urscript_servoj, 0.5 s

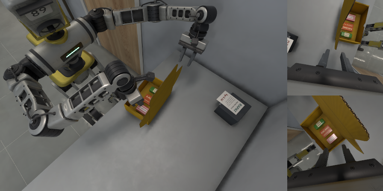R joints 97 11 -70 78 -89 99 2, 483 21 226, 12 19 -97, 91 -41 3, 43. L joints 92 48 -64 63 -81 108 -65, 528 314 214, 2 -36 -93, -100 -7 0, 35. Torso joints 301. Base. Camera 683 -156 785, -31 32 -90, 77 63 -4
servoj([1.6999, 0.1893, -1.2275, 1.3544, -1.5590, 1.7299, 0.0307]) # right
rq_move(155) # right
servoj([1.6036, 0.8300, -1.1132, 1.1042, -1.4118, 1.8775, -1.1352]) # left
rq_move(173) # left
set_torso([0.301])
set_base([0.000, 0.000, 0.0000])

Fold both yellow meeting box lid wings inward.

servoj([1.7350, 0.1972, -1.2136, 1.0984, -1.5045, 1.8321, -0.5725]) # right
rq_move(171) # right
